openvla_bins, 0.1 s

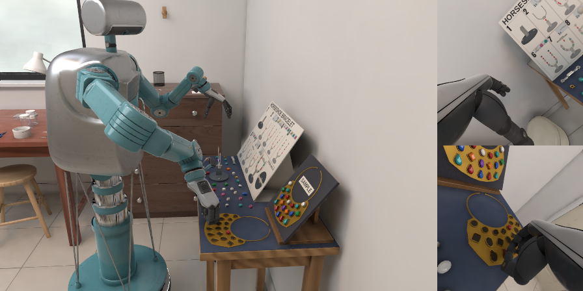R -29 239 974, -1 93 36, 50 32 -81, 0, tips 17 38 106, 19 52 108, 6 43 75. L -7 -145 1548, -1 93 36, -100 2 -8, 96, tips 15 12 123, 21 -106 124, 4 -106 125. Base. Camera 581, 2 -93 -36

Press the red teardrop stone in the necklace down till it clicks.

128 130 129 128 128 128 0 128 128 128 128 128 128 128 128 128 128 128 128 128 128 128 255 128 128 128 128 128 128 128 128 128 128 128 128
